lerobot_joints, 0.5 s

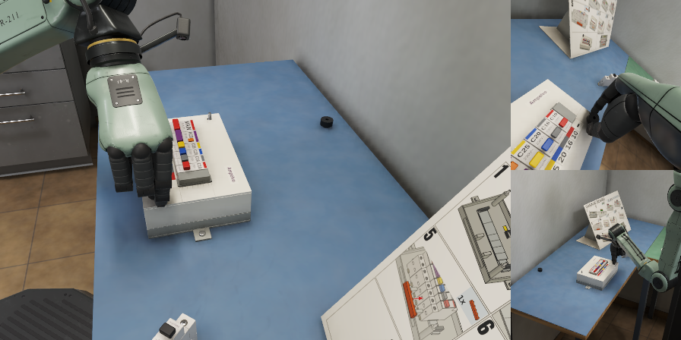R joints 69 -3 119 -32 -95 53, 132 -422 81, 0 0 -100, -67 -75 0, 10, tips 17 35 149, 23 74 151, 8 54 85, -13 51 75. Torso joints 741. Base. Camera -196 -732 451, 71 35 -61, 46 -89 3
{"j1.pos": 69.4, "j2.pos": -3.3, "j3.pos": 119.1, "j4.pos": -32.3, "j5.pos": -95.4, "j6.pos": 53.3, "grip.pos": 8, "thumb_x.pos": 17.3, "thumb_y.pos": 34.8, "thumb_z.pos": 148.9, "index_x.pos": 22.6, "index_y.pos": 73.7, "index_z.pos": 150.7, "middle_x.pos": 8.2, "middle_y.pos": 53.6, "middle_z.pos": 84.8, "ring_x.pos": -13.5, "ring_y.pos": 51.0, "ring_z.pos": 74.7, "t1.pos": 740.6, "forward.pos": 0.0, "left.pos": 0.0, "turn_left.pos": 0.0}

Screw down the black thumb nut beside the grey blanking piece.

{"j1.pos": 69.4, "j2.pos": -3.3, "j3.pos": 119.1, "j4.pos": -32.3, "j5.pos": -95.5, "j6.pos": 53.3, "grip.pos": 14, "thumb_x.pos": 14.4, "thumb_y.pos": 30.7, "thumb_z.pos": 149.0, "index_x.pos": 25.8, "index_y.pos": 77.6, "index_z.pos": 150.9, "middle_x.pos": 8.2, "middle_y.pos": 53.5, "middle_z.pos": 84.4, "ring_x.pos": -13.5, "ring_y.pos": 51.0, "ring_z.pos": 74.3, "t1.pos": 740.6, "forward.pos": -0.2, "left.pos": 0.0, "turn_left.pos": 0.0}
